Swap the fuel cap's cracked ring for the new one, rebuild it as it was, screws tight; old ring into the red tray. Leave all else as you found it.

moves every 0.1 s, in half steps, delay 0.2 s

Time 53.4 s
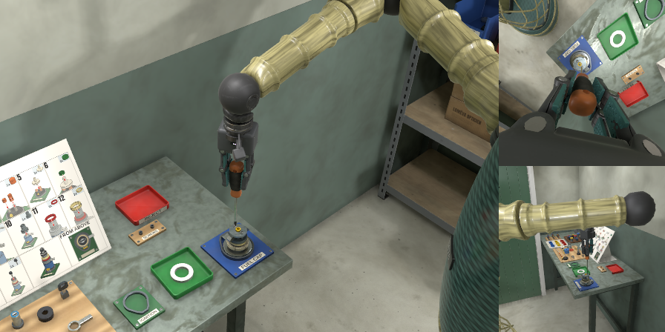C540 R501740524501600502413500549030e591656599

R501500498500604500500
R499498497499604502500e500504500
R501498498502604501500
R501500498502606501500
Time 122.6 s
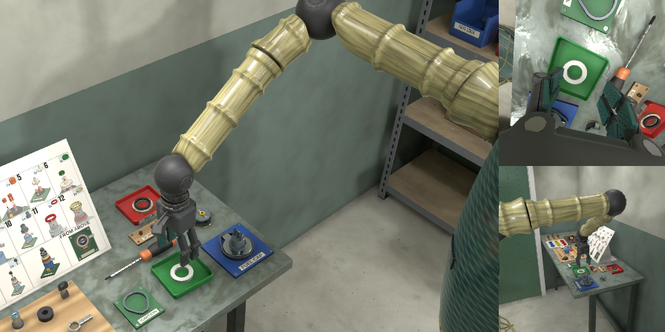C540 R470783501500600500436499577070e544658569

R502520496
R500508500500500500500
R500500500
R500500500
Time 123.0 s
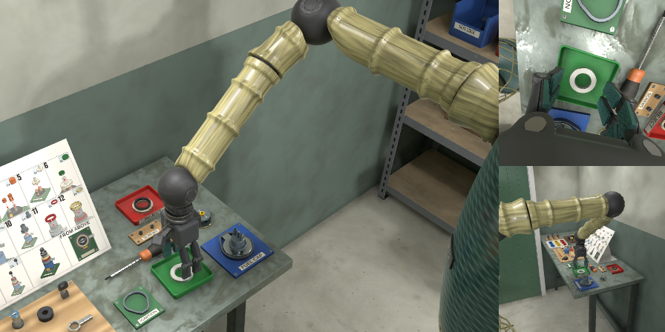C540 R470787500500600500438500578070e543660568

hold
R500500500
hold
hold
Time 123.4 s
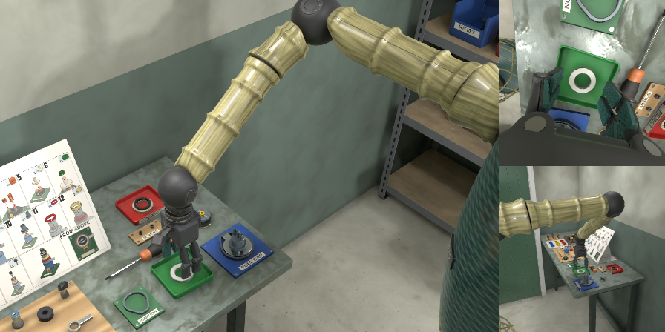C540 R470787500500600500438500578070e543660568

R500512500
R499524502
R499534502
R500538500500502500500
R501532498
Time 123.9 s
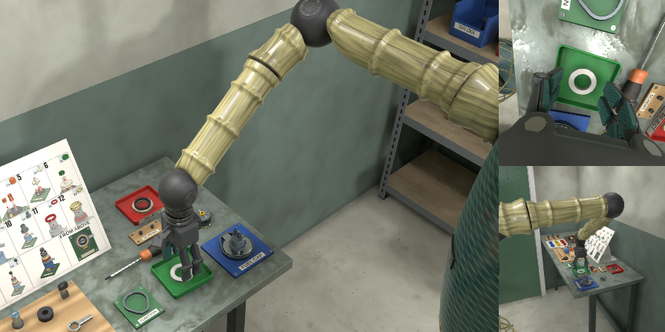C540 R470790501500600500438500578070e542663567

R501520498
hold
hold
hold
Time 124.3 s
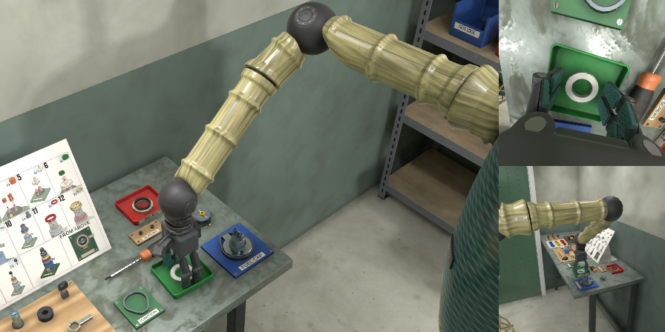C540 R470796501500600500438500579070e541666566

R498500499500500500481
hold
R501500498
hold
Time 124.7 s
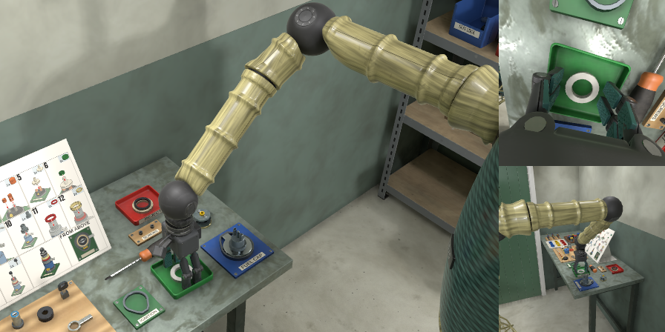C540 R470796501500600500438500579066e541666566

hold
hold
R500482500500500500496
R502466501e510486511
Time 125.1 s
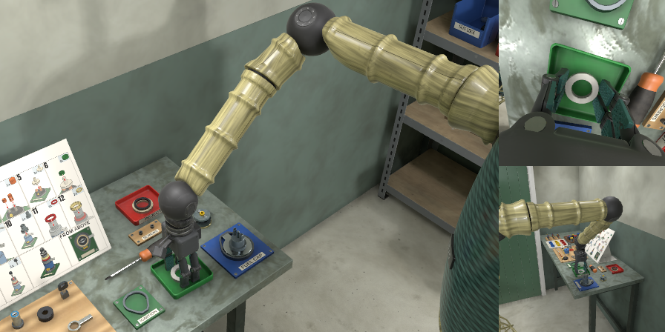C540 R470796501500600500438500579054e541666566

R509450504500498500500
R523440512
R541432526500496500500
R561434540501496498500
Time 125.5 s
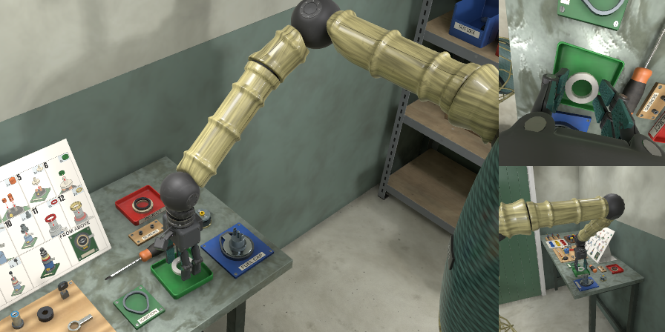C540 R473785503500600500437500578054e545660570

R574446550501496498500
R584460554501494498500
R587478555501494498500
R584488554499494497500e587496557
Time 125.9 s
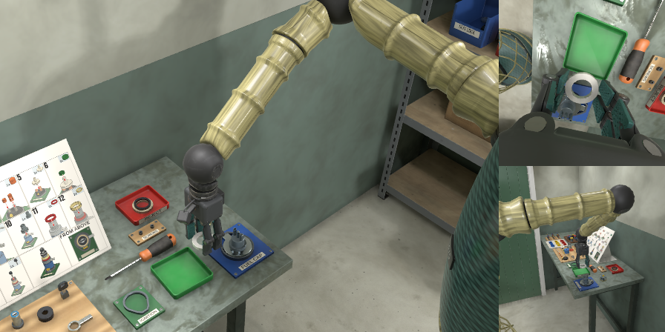C540 R487775512499600500435499576054e561651582

R568496545e571504544
R549506532501498498500e550506530
R524516515
R507524503
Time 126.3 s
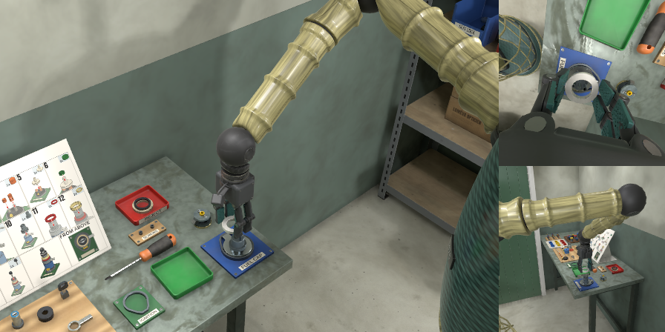C540 R502773522500600500433500574054e576651592

R501518498
hold
R500500500
hold
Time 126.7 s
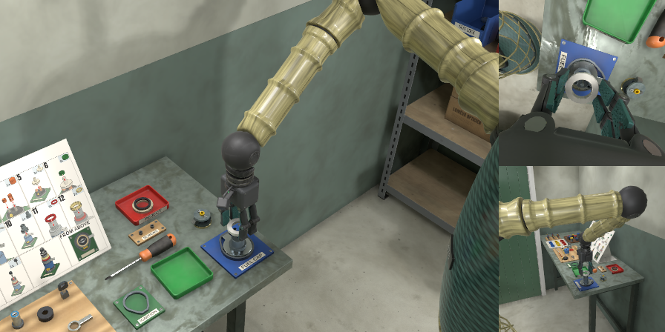C540 R503777522501600500432500574054e576653592

hold
hold
R501510498
R501520498
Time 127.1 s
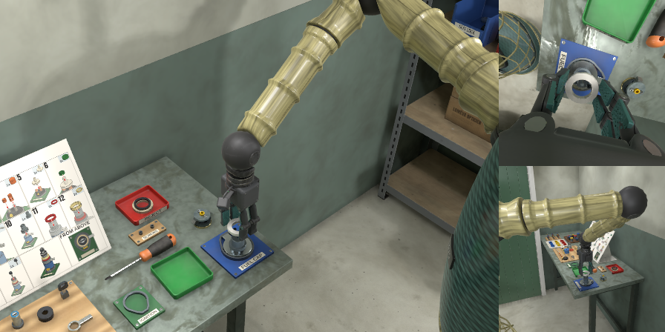C540 R503777522501600500433500574054e576653592

R498524499
R498524499
R501526498
R501526498499500502500
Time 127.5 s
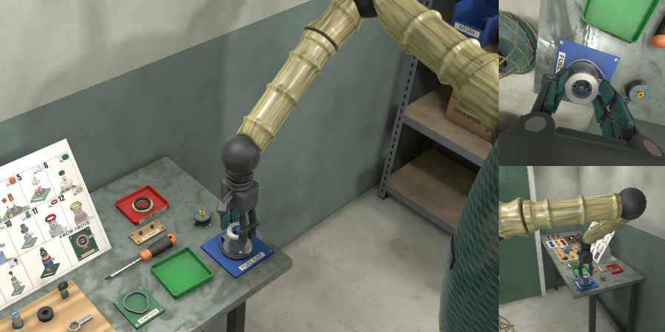C540 R503782522501600500432500574054e574655591

R501524498
R500524500
R500522500
R501518498
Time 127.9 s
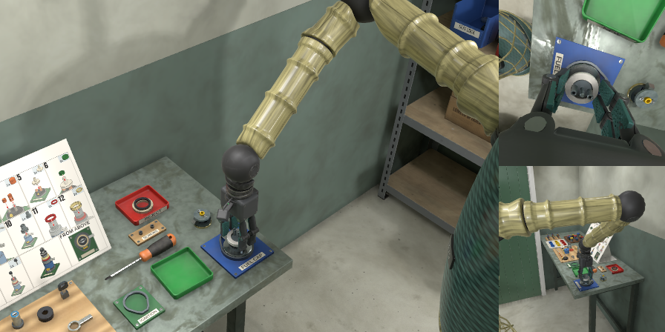C540 R503788522500600500432500574054e572657590

R501508498
hold
hold
R500500500500500500511
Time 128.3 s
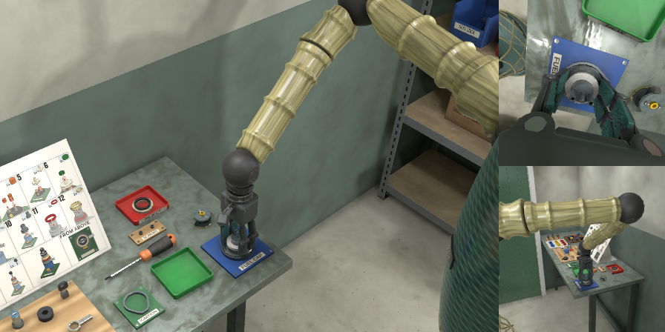C540 R503790522500600500432500574054e571659590

hold
hold
R501500498
hold
hold
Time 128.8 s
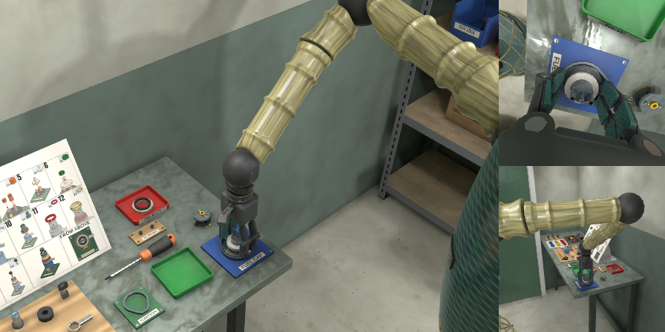C540 R503790522500600500432500574065e571659590

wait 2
R500480500
R500458500
R498438499
R496432500500496500494e524470510
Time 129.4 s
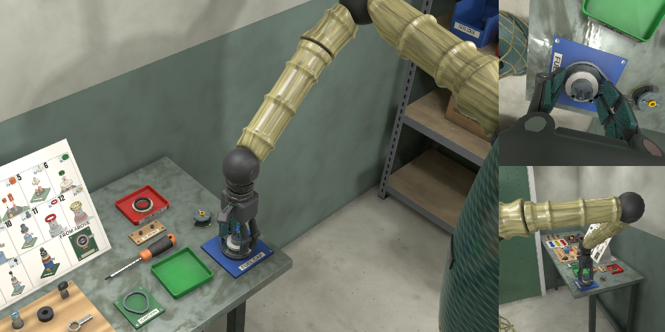C540 R503786522500600500432500574065e573656590

R473452512501482498500e511482505
R450482526501466498500e488494493
R424498539501450498500
R410500548500438500500
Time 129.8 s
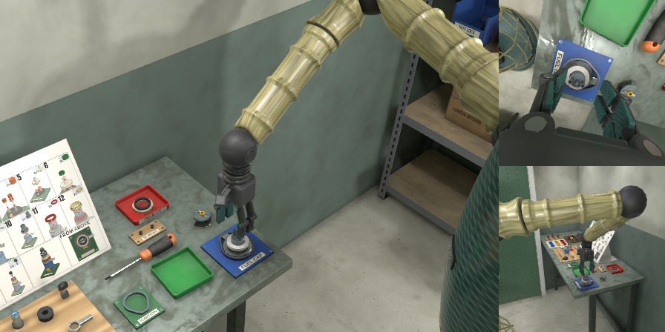C540 R498776525500600500423500564059e574652591

R405500553500436500500
R403498552500434500500
R404500550500434500500
R402502551499434502500
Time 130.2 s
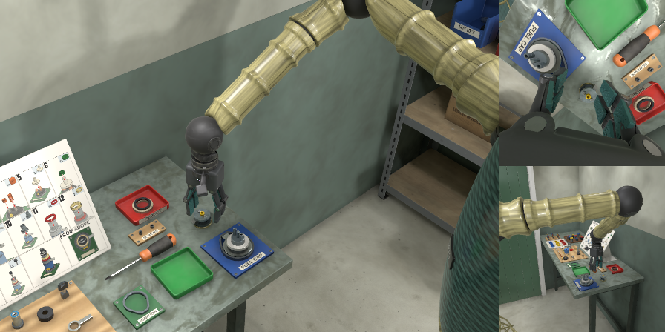C540 R475776538501600500401501515059e566653586

R401500553499434502500
R405500555501434503500
R406504551501434503500
R407510549501436503500
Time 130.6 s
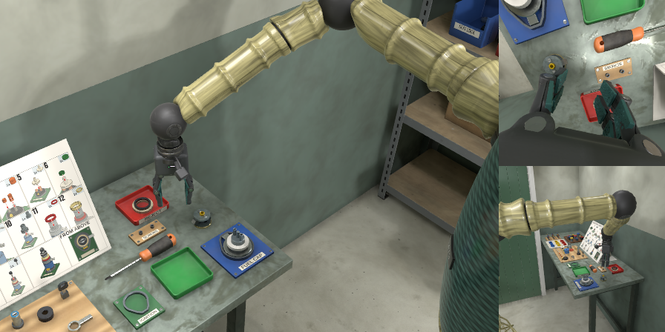C540 R456776549501600499404501472059e556659580

R423524541501444503500
R443538530501456503500
R469538517502476501500
R491530505502492501500
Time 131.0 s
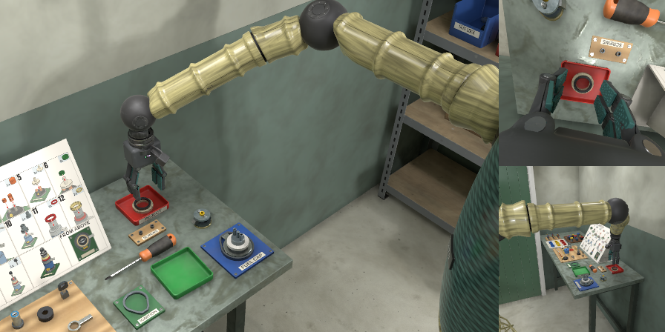C540 R439781558500600499424500435059e546669571

R500518500
hold
R501500498
hold
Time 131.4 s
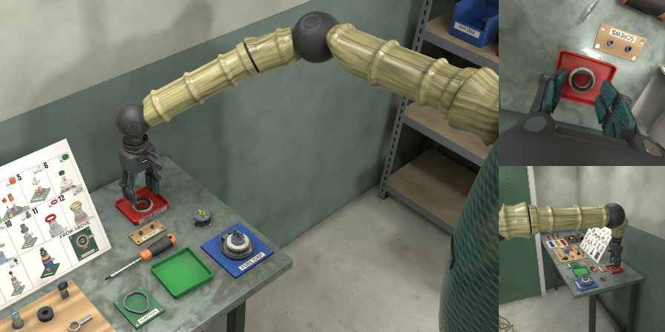C540 R438786559500600500426500433059e545673569

hold
R501508498
R498520499
R498530499
R499530497
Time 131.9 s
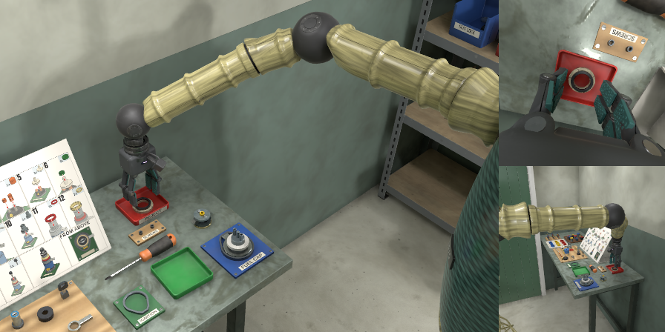C540 R438788559500600500426500433059e544674569

R501526498
R501516498
hold
R500500500
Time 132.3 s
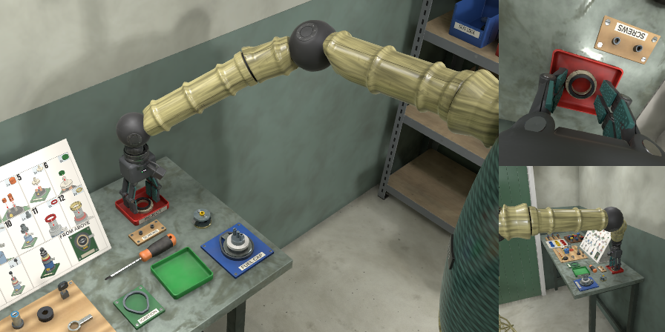C540 R438794559500600500426500433059e543677567

R500500500500500500482
hold
hold
hold
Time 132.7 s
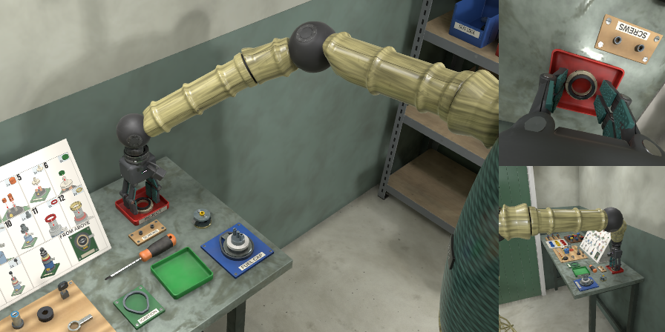C540 R438794559500600500426500433044e543678567

hold
R500498500500500500496
hold
hold
hold
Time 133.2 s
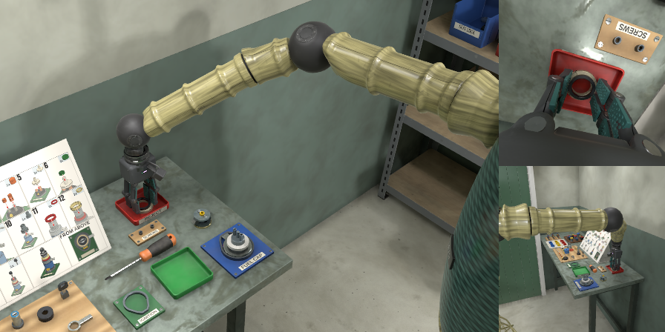C540 R438794559500600500426500433044e543678567

R501484498
R503466497500502500500
R517450492500514500500
R532444481500526500500
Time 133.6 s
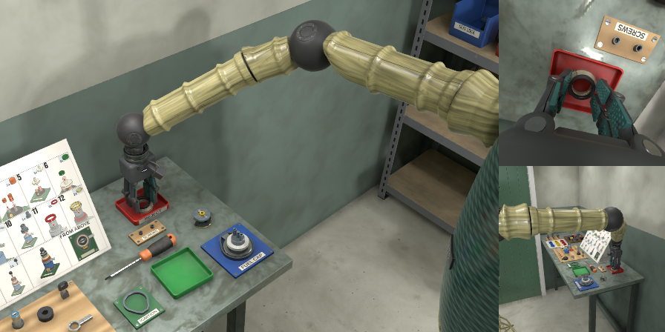C540 R438791559500600500426500433044e544675568

R552440470500542500500
R569440462501554498500
R580452456501560498500
R589470451499562497500
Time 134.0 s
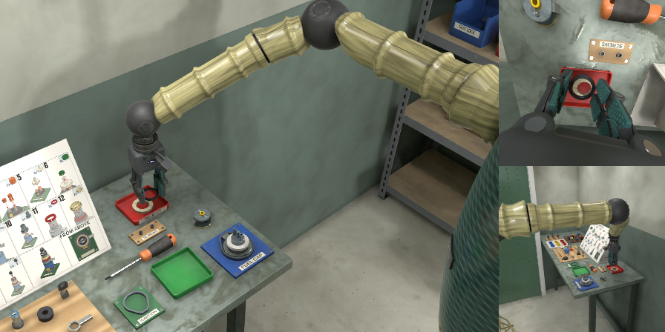C540 R448778553499600500409499458044e552663576

R591484450498560499500e547468533
R592490448498560499500e544474530
R594494449499560497500e541478526
R592494448501560498500e538478523
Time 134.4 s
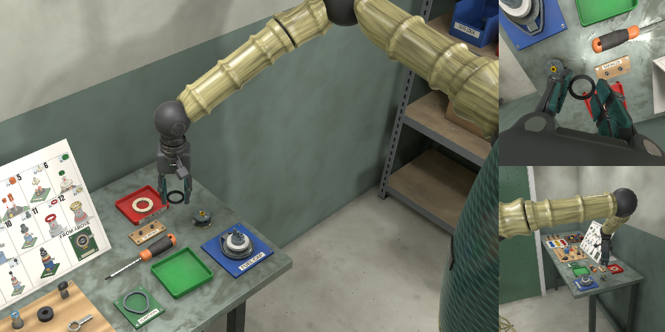C540 R470773541499600500400499508044e563654584

R592496448501558498500e540484524
R592494448500558500500
R589494449498558499500
R586496452499556497500
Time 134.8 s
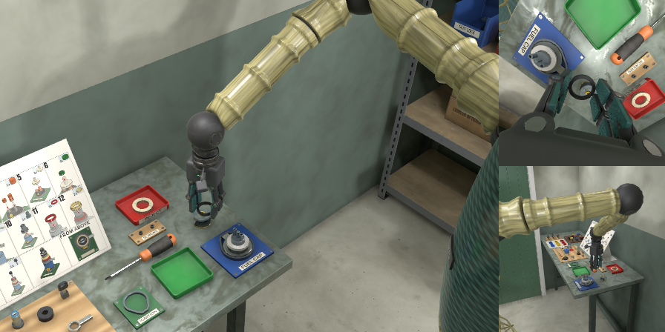C540 R490772530499600500413499550044e572650589

R569504462499544497500
R547514472501530498500
R524522484501516498500
R507524494
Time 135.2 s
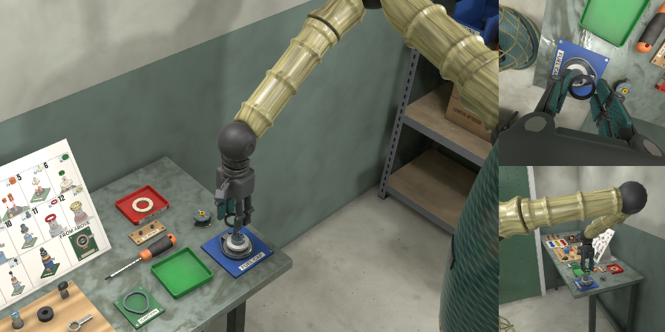C540 R502773523500600500431500572044e576649591

R500518500
R500506500
hold
hold
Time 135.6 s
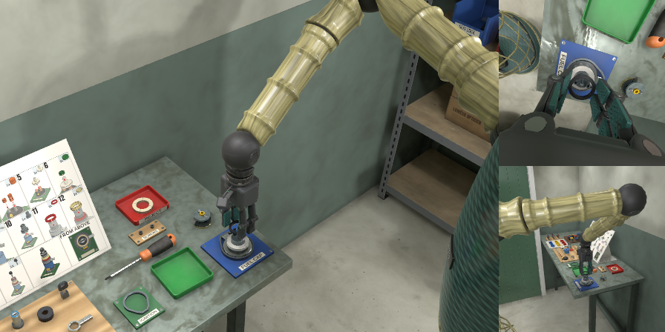C540 R503777522500600500432500574044e575650591

hold
hold
R500510500
R502522501
R500528500
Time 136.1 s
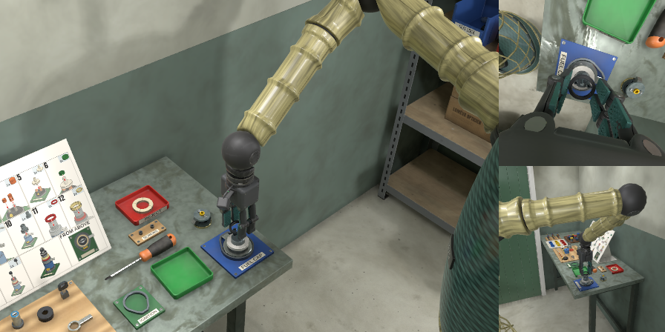C540 R503777522500600500432500574044e575651591

R500526500499500502500
R501528498
R500526500
R500522500e493516497
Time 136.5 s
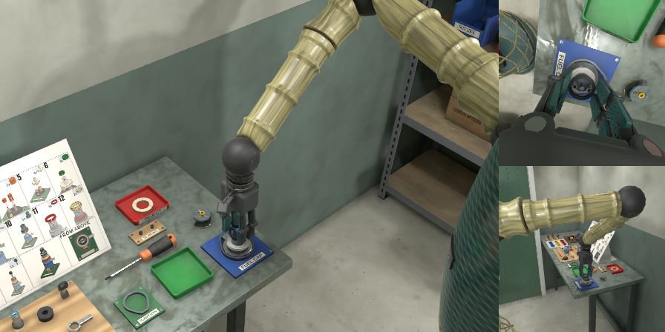C540 R503784522500600500432500574044e573654590

R501518498e494514498
R501510498e496508498
Re500506500
hold
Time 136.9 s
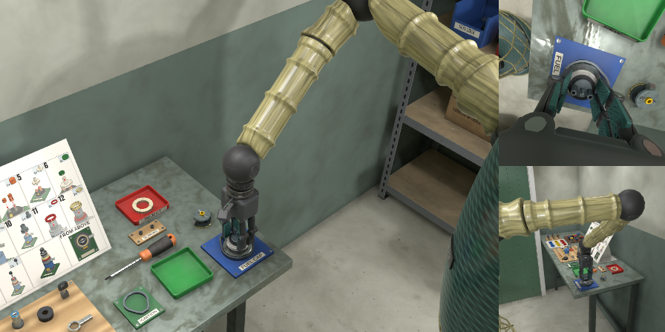C540 R503788522500600500432500574044e572656590

hold
hold
R500500500500500500511
hold
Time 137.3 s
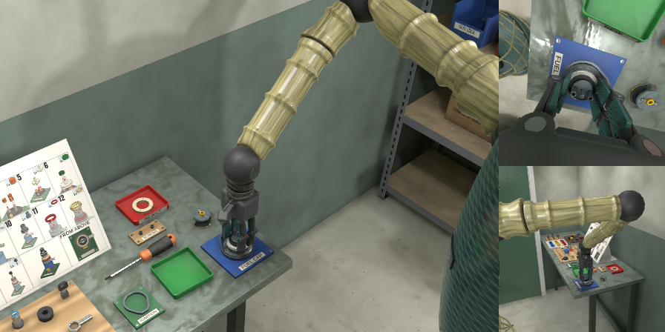C540 R503788522500600500432500574044e572656590

hold
hold
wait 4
R499482497
R499464497
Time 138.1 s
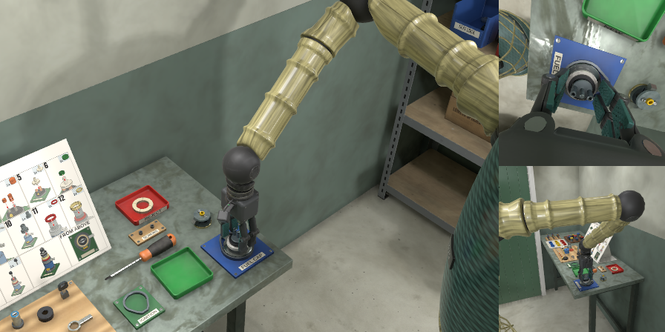C540 R503788522500600500432500574055e572657590

R500448500
R497446503500500500510
R481464518
R463486536501500498500
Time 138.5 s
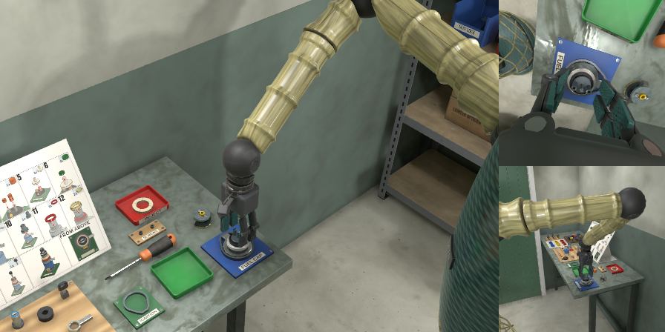C540 R503779523499600500432500573055e575652591

R444498554
R431502564
R427504569
R433508565e483518493
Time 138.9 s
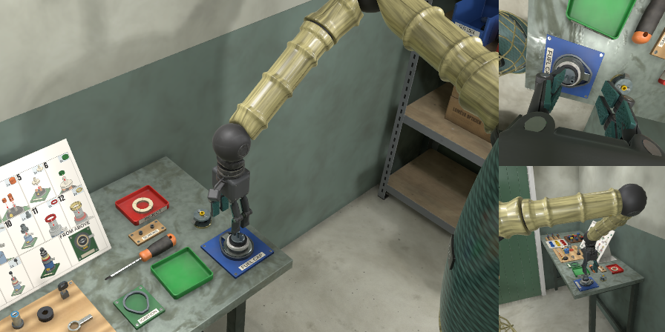C540 R492777534500600500432500573065e574651590

R447522553e482524492
R463532536e483524493
R479532517
R494526504
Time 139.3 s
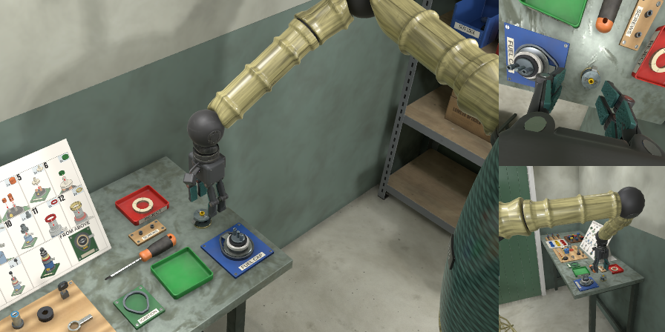C540 R480781546501600500432501574065e570656589

R501516498
R501504498
hold
hold
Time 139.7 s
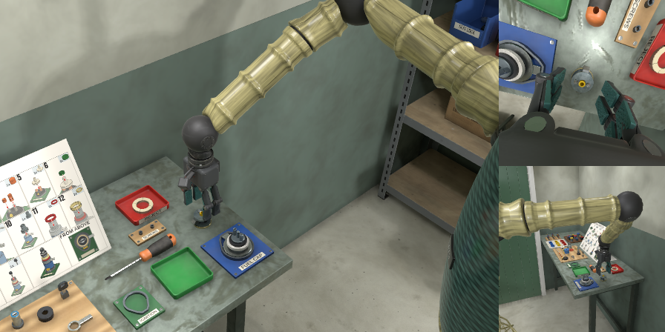C540 R479785547500600500432500574065e569658588

R501500498
hold
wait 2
R500514500
R500532500
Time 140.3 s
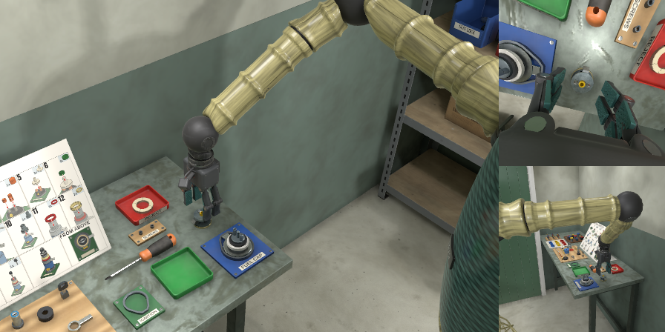C540 R479785547500600500432500574065e569658588

R500546500
R500550500
R501538498
R501524498
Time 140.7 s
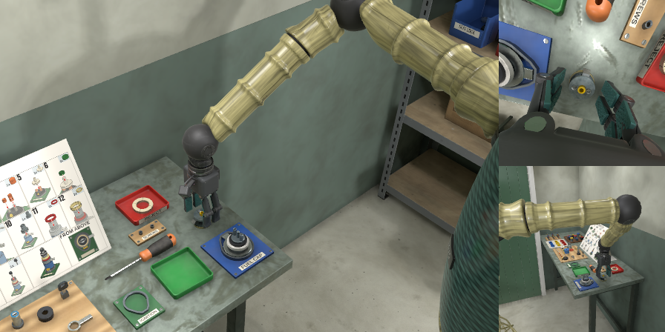C540 R479795547500600500432500573065e566662586

R500510500
hold
R501500498
R501500498500500500481
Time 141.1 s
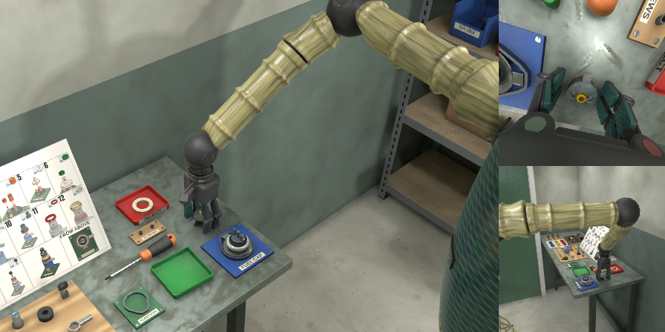C540 R479797547500600500432500574065e565664586

hold
hold
hold
hold
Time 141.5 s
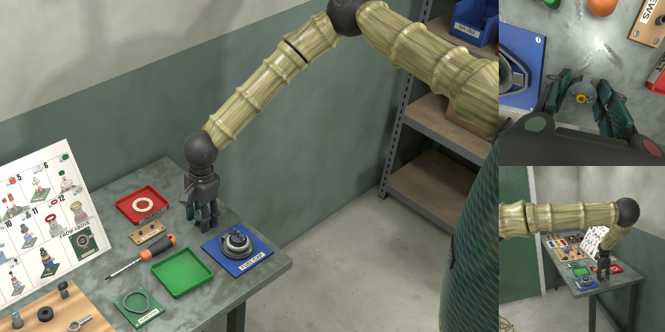C540 R479797547500600500432500574048e565664586

R500500500500500500497
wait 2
R501484498
R502468496
R512446488
R524430475
R536424463
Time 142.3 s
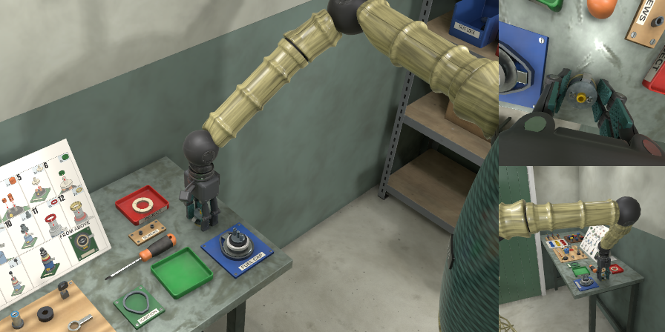C540 R480791546500600500432500574048e567660587

R543426455
R554444445
R562464437
R563482436e515492506
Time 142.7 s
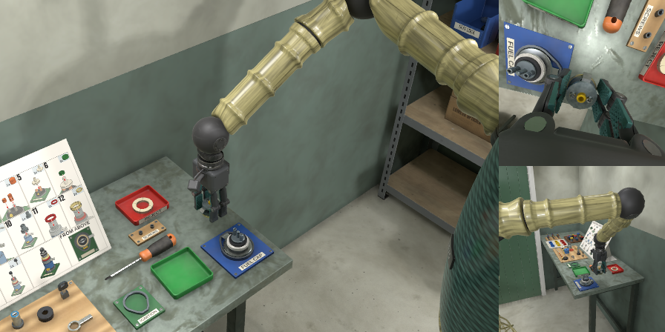C540 R488778538499600500432499574048e574651590

R557492439
R544500454
R528506471
R515514485
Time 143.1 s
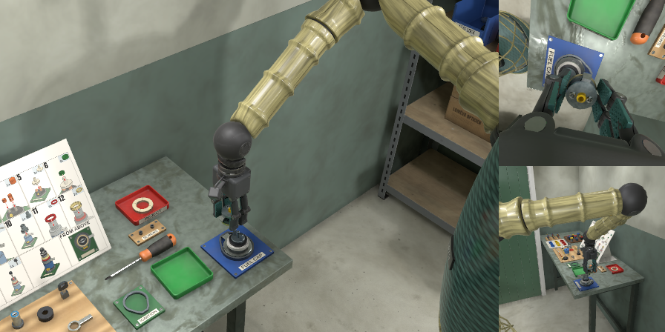C540 R501775524499600500432500574048e576650591

R505520493
R501514498
hold
hold
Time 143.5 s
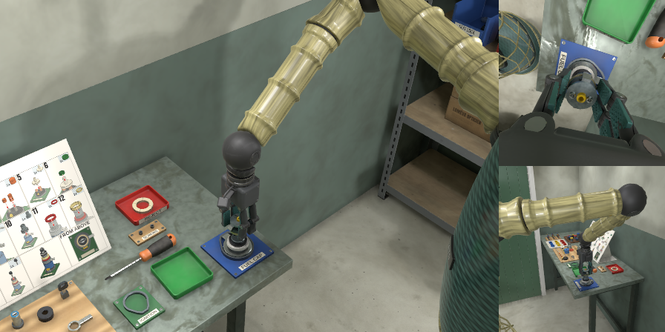C540 R503778522500600500432500574048e575651591

R501498498
hold
hold
hold
